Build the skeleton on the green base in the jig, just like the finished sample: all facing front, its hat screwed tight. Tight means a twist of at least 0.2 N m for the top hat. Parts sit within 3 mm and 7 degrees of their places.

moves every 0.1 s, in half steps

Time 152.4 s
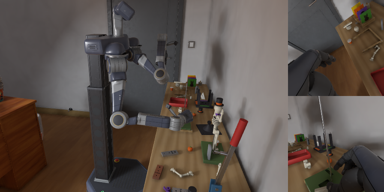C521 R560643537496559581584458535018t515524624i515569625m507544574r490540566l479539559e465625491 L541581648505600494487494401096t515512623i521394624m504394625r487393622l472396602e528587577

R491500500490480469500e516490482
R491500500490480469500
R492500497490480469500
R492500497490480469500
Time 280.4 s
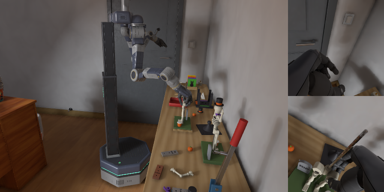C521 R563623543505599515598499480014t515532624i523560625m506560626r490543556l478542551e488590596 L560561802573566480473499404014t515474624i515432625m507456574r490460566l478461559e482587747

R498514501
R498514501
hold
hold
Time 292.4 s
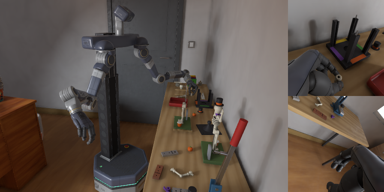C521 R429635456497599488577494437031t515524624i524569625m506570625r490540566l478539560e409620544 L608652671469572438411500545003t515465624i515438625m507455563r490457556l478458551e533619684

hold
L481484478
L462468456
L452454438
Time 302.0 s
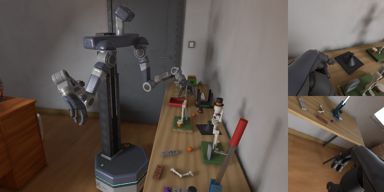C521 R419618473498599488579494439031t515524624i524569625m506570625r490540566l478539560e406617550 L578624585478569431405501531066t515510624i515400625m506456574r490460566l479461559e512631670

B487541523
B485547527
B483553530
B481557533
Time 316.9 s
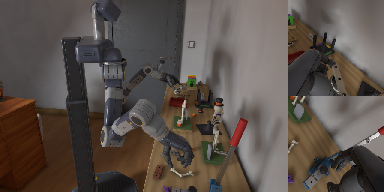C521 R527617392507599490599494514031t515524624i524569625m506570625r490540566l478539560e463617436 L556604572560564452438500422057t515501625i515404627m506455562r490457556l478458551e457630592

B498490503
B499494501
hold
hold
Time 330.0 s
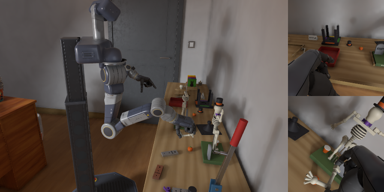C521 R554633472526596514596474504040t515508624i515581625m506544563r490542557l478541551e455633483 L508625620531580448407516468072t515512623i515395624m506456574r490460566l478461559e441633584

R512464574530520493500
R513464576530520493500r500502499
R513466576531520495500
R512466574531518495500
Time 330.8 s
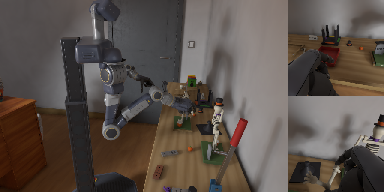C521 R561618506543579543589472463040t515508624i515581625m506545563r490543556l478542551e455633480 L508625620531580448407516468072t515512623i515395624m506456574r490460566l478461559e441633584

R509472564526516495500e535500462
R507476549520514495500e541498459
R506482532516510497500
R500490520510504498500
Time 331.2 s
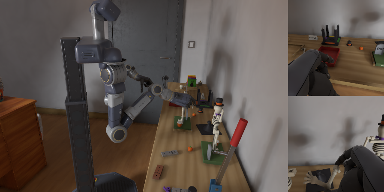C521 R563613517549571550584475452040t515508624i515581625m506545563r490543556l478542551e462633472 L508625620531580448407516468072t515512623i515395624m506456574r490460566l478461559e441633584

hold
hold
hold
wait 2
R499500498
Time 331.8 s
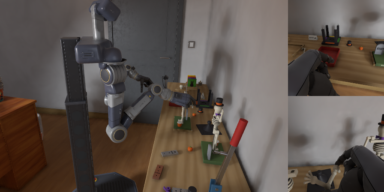C521 R563613517550571550584475452040t515508624i515581625m506545563r490543556l478542551e462633472 L508625620531580448407516468072t515512623i515395624m506456574r490460566l478461559e441633583

R498500496
hold
hold
hold
B500502498
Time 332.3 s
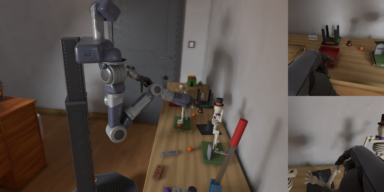C521 R563613517550571550584475452040t515508624i515581625m506545563r490543556l478542551e462633473 L508625620531580448407516468072t515512623i515395624m506456574r490460566l478461559e441633584

Rt499511499 B500507494
B500515487
B500523479
B500530472
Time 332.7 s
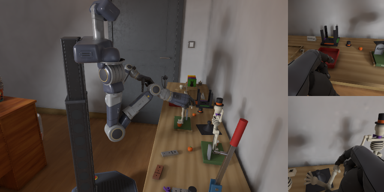C521 R561613517552571548582475448040t514508624i515581625m506545563r490543556l478542551e458633477 L510625622529580448405516472072t515512623i515395624m506456574r490460566l478461559e442633589

B501536466
B502543461
B502549455
B502553450
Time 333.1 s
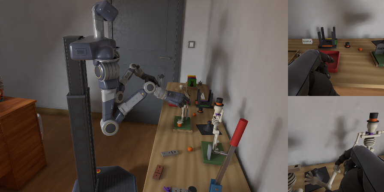C521 R556613519557571542575475439040t514508624i515581625m506545563r490543556l478542551e449633492 L518625630523580444403516484072t515512623i515395624m506456574r490460566l478461559e446633605

Rt502511500 B502557446
B502561443
B503565441
B504567439
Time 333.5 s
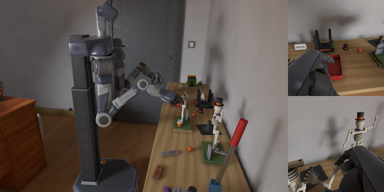C521 R548613524563571531563475427040t515508624i515581625m506545563r490543556l478542551e438633516 L530625640513580441401516501072t515512623i515395624m506456574r490460566l478461559e455633627

B504567438
B503567437
B503567438
B503565439
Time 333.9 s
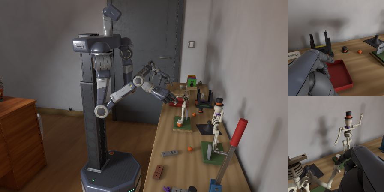C521 R541613531568571518548475416040t515508624i515581625m506545563r490543556l478542551e432633544 L546625648501580440403516520072t515512623i515395624m506456574r490460566l478461559e470633650

B503562442
B503559445
B502556449
B502551453
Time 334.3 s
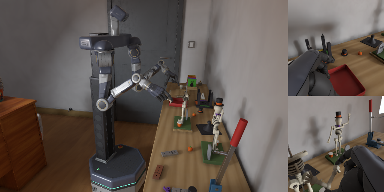C521 R536613538570571506533475409040t515508624i515581625m506545563r490543556l478542551e431633569 L561625653491580440408516536072t515512623i515395624m506456574r490460566l478461559e487633667

R497500499 B501545458
B501539464
B501532470
B501525476
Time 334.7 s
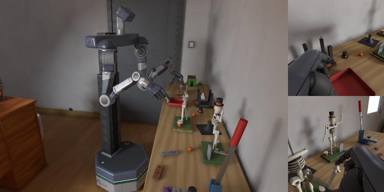C521 R534613543570571498522475406040t515508624i515581625m506545563r490543556l478542551e432633587 L572625654484580442413516547072t515512623i515395624m506456574r490460566l478461559e499633677

B500518483
B500511490
hold
Rt499511499
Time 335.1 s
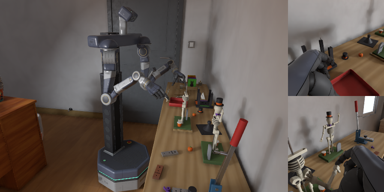C521 R533613545570571495519475405040t515508624i515581625m506545563r490543556l478542551e433633592 L575625654482580442415516550072t515512623i515395624m506456574r490460566l478461559e503633680

hold
hold
hold
R517490514503504492500
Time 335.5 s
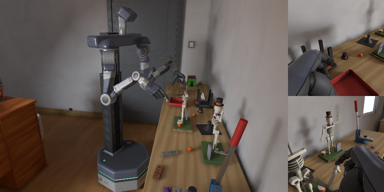C521 R533613544570571496519475405040t514508624i515581625m506545563r490543556l478542551e433633591 L574625654482580442415516550072t515512623i515395624m506456574r490460566l478461559e503633680

R535480524509508485500
R549472530512510479500
R560468534515510475500t502511500
R564466539517510475500
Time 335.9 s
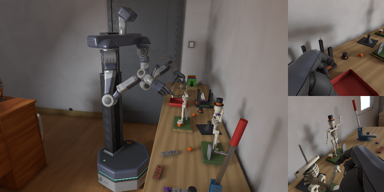C521 R544607551580560496509481402040t514508624i515581625m506545563r490543556l478542551e439631578 L574625654482580442415516549072t515512623i515395624m506456574r490460566l478461559e503633680

R563466541516512473500
R562468540514512474500
R559468537515510475500e569474468
R548472533512508479500
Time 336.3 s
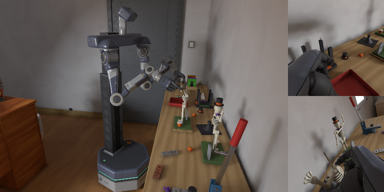C521 R559600559589544495498492400040t515508624i515581625m506545563r490543556l478542551e454626569 L575625654482580442415516549072t515512623i515395624m506456574r490460566l478461559e503633680

R536482525510508482500
R521502517507504490500
R508516507503502497500
R501514502501500497500
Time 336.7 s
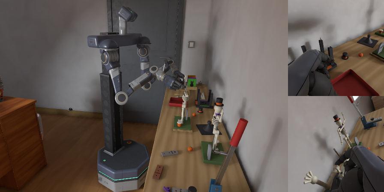C521 R565599563593537493493498400040t515508624i515581625m506545563r490543556l478542551e459624569 L575625654482580442415516549072t515512623i515395624m506456574r490460566l478461559e503633680

hold
hold
hold
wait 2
R497496499t499511499
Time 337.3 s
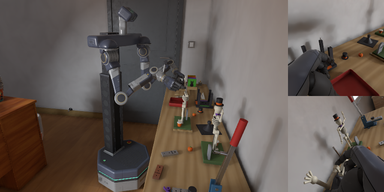C521 R565600563593537494494498400040t515508624i515581625m506545563r490543556l478542551e459625569 L575625654482580442415516549072t515512623i515395624m506456574r490460566l478461559e503633680

hold
R497498499
hold
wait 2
R497500499502502499500
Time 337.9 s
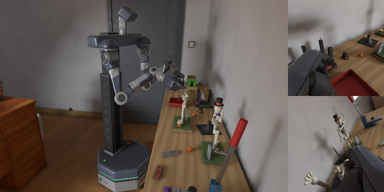C521 R565600563593537494494498400040t514508624i515581625m506545563r490543556l478542551e459625569 L575625654482580442415516549072t515512623i515395624m506456574r490460566l478461559e503633680

R497500497503504501500
R497502499t502511500
R498504501
R498504501
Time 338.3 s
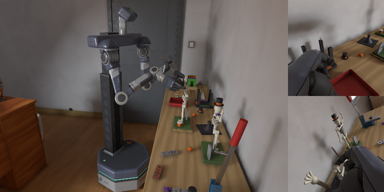C521 R565600562593537492492499400040t515508624i515581625m506545563r490543556l478542551e459625569 L575625654482580442415516549072t515512623i515395624m506456574r490460566l478461559e503633680

R497504499
R497504499
R496504502
hold
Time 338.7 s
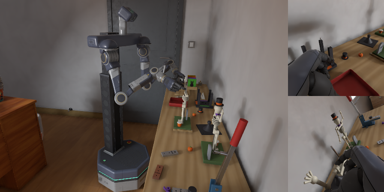C521 R565601562593537492492499400040t515508624i515581625m506545563r490543556l478542551e458625570 L575625654482580442415516549072t515512623i515395624m506456574r490460566l478461559e503633680

hold
hold
R497500499499500498500
R498504501497500499500
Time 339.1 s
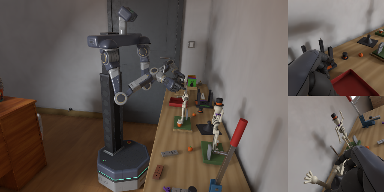C521 R565602562593537492492499400040t515508624i515581625m506545563r490543556l478542551e458625570 L575625654482580442415516550072t515512623i515395624m506456574r490460566l478461559e503633680

R501506502496504500500
R503506501497508499500
R505506502499512498500
R505504502500514500500
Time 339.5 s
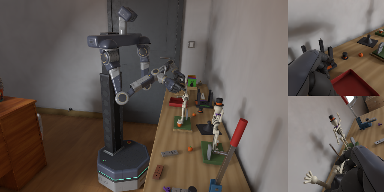C521 R566603562592536485485497401040t515508624i515581625m506545563r490543556l478542551e460625570 L575625654482580442415516549072t515512623i515395624m506456574r490460566l478461559e503633680

R503502501500510500500t499511499
hold
hold
hold
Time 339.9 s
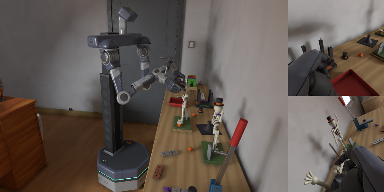C521 R567604562592536482482497402040t514508624i515581625m506545563r490543556l478542551e462624571 L575625654482580442415516549072t515512623i515395624m506456574r490460566l478461559e503633680

Rt500505500i500495500 L503506507504510498500t500490501i500508501
R498498501t501500500i500499500 L511514515505520496500t500486501i500511501
Rt500499500i500501500 L518520520506528495500t500486501i500512501
Rt500498500i500503500 L522524523509534496500i500513500
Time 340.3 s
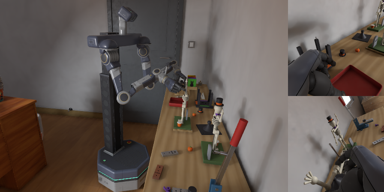C521 R567604562592536482482497402043t514507624i515583625m506545563r490543556l478542551e463624571 L577629658475582449425516564049t516497627i516408625m506456574r490460566l478461559e510632679

Rt500497500i500504500 L522524525510534493500i499513500
R494496501t500493500i500509500m500499503r500499502l500499501 L520524524510534493500t499497498i499512500e554486513
R476486505t500495500m500500506r500496504l501497503 L519524522510536493500t500491499i500505500e545488536
R455478507t500498500m500500506r500499505l501498505 L520524524510534493500t500489500i501505500e538486553
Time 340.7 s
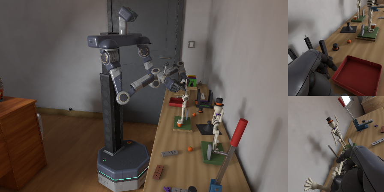C521 R564602563592536482482497402052t514501624i515592625m506544567r490541559l478539553e462625571 L582635663467587464446514583036t515490624i515421625m506456574r490460566l478461559e522630683

R444476503t501500500m500500506r500499503e475510503 L521526526510534493500t500499500i500501500e533484557
R441480492501502502500m500499505r500501504l500500502 L520526524510534493500t500498500i500507499m500500499l500500499e536482554
R436492470503502505500m500499504r500501503l500500502 L519526522510534493500t500498500i500502500m500500501l501500500e535478548
R429502451503504507500r500501503 L519524522510534493500t500496500e534474541
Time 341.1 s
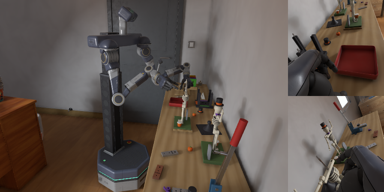C521 R550599559590539482481498402052t515501624i515592625m506543573r490542563l478539557e453628573 L587641670463591480470509595030t515486624i515425625m506456574r490460566l479461559e530625695

R423508443503506507500r500500502l501500502 L517524523510534493500t500495500m500500501l500500501e536472536
R419510438502506510500 L517524523510534493500i500504500m500500499l500501500e536472530
R418510436502504510500r500499501l500500502 L516524521508532494500i499500500l500501500e535474524
R420512436504504509500r500499501 L515520519508528494500t500497500i500503500l500500499e532476516
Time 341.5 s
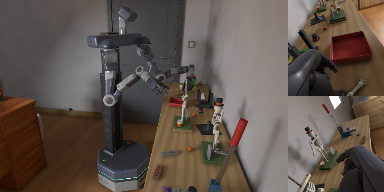C521 R533602545587546480478499402052t515501624i515592625m506543574r490541565l479539559e438632585 L591647675464593495495503600025t515482624i515426625m506456574r490460566l479462559e538619702

R420512436504506509500l500500501 L511516515506522495500t500499500i500498500m500500501l500499500e526478512
R420510436502506510500 L509510509505516496500e518482511
R426510439502506510500 L503504505504508498500t500501500
R434510447503504507500
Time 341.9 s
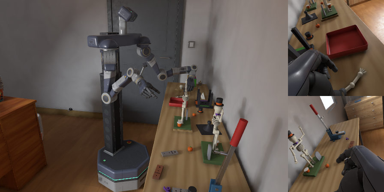C521 R516604532582553478474499403052t515501624i515592625m506543574r490541566l479539560e433633599 L593649678465594502505500600026t515481624i515425625m506457575r490460566l479461559e542616704

R445508457503504505500
R459506468501504506500
R477502484
hold
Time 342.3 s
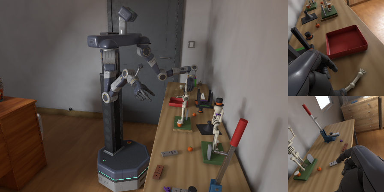C521 R509605526580555477473499404052t515501624i515592625m506543574r490541566l479539560e434633602 L593649678466594502505500600026t515482624i515425625m506456575r490460566l479461559e542616704

hold
R498500501
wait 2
R497500499
L497498497
hold
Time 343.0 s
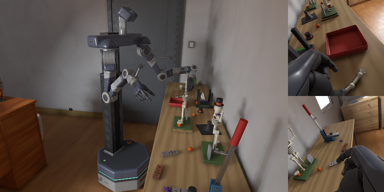C521 R509606526580555477473499404052t515501624i515592625m506543574r490541566l479539560e434633602 L593649677466594502505500600026t515482624i515425625m506456575r490460566l479461559e542616704

hold
hold
L492518502
L486536502499500498500
L484538503
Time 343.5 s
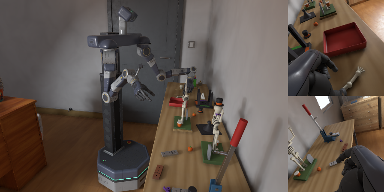C521 R509606526580555477473499404052t515501624i515592625m506543574r490541566l479539560e434633602 L591654677466594502505500600026t515482624i515425625m506456575r490460566l479461559e540617703

L487530501
L489524501
L490518498
L494510492
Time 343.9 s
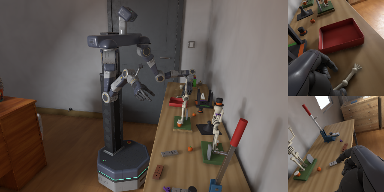C521 R509606526580555477473499404052t515501624i515592625m506543574r490541566l479539560e434633602 L590660677466594502505500600026t515482624i515425625m506456575r490460566l479461559e537619703

L495502485
L495498480
L497498479
L497498479
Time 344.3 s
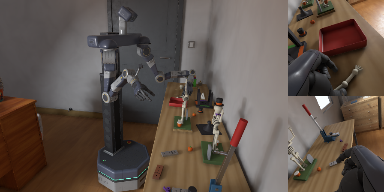C521 R509606526580555477473499404052t515501624i515592625m506543574r490541566l479539560e434633602 L589660673466594502505500600026t515482624i515425625m506456575r490460566l479461559e537620701

L498498481
L498498481
L498496481
L500488491
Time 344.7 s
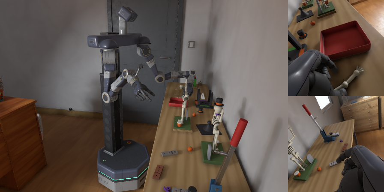C521 R509606526580555477473499404052t515501624i515592625m506543574r490541566l479539560e434633602 L589659669466594502505500600026t515482624i515425625m506456575r490460566l479461559e537621700

L507476501
L513472509
L519474513
L529474520
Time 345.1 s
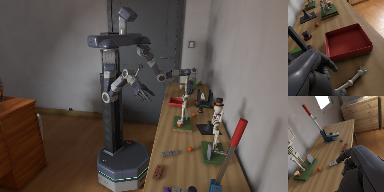C521 R509606526580555477473499404052t515501624i515592625m506543574r490541566l479539560e434633602 L593654671466594502505500600026t515482624i515425625m506456575r490460566l479461559e540618701

L536476525
L536478525
L529482520
L514488511
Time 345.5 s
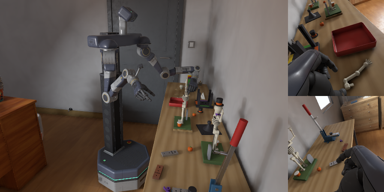C521 R509606526580555477473499404052t515501624i515592625m506543574r490541566l479539560e434633602 L601650676466594502505500600026t515482624i515425625m506456575r490460566l479461559e548611703

hold
L497498499
hold
L497502499500502500500
L493516499500510500500
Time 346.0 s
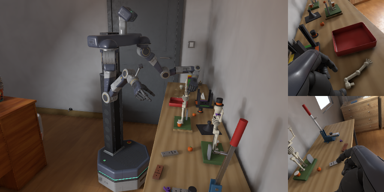C521 R509606526580555477473499404052t515501624i515592625m506543574r490541566l479539560e434633602 L601650676466594502506500600026t515482624i515425625m506456575r490460566l479461559e548611703

L488532497500516500500
L488534497500514500500
L488528499500510500500
L489524501500506500500
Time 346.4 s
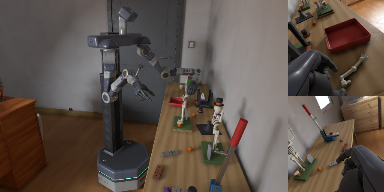C521 R509606526580555477473499404052t515501624i515592625m506543574r490541566l479539560e434633602 L599657676466594505516500599026t515482624i515425625m506456575r490460566l479461559e549611702

L489520501
L492510502
hold
hold
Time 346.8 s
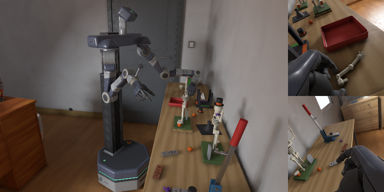C521 R509606526580555477473499404052t515501624i515592625m506543574r490541566l479539560e434633602 L598660676466594505517500599026t515482624i515425625m506456575r490460566l479461559e548612701

hold
L497500499t500495500i500505500
L497502499
Lt500495500i500505500
Lt500495500i500505500
